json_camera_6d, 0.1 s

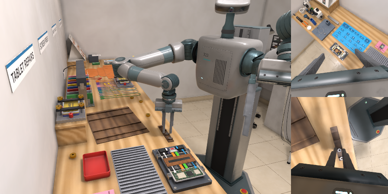R 111 170 1096, -1 92 39, 99 5 -10, 23. L 293 88 463, -20 98 -6, -91 -16 37, 128. Base. Camera 1361, 1 -92 -39
{"right": {"position": [0.111, 0.170, 1.096], "rotation": [0.108, -0.385, 0.917, 0.994, 0.047, -0.097], "gripper": 0.023}, "left": {"position": [0.293, 0.088, 0.463], "rotation": [-0.355, -0.133, -0.925, -0.913, -0.162, 0.374], "gripper": 0.128}, "base": [0.000, 0.000, 0.000]}

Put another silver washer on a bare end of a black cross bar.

{"right": {"position": [0.111, 0.177, 1.099], "rotation": [0.107, -0.382, 0.918, 0.994, 0.047, -0.096], "gripper": 0.023}, "left": {"position": [0.293, 0.088, 0.463], "rotation": [-0.355, -0.134, -0.925, -0.913, -0.160, 0.374], "gripper": 0.128}, "base": [0.000, 0.000, 0.000]}
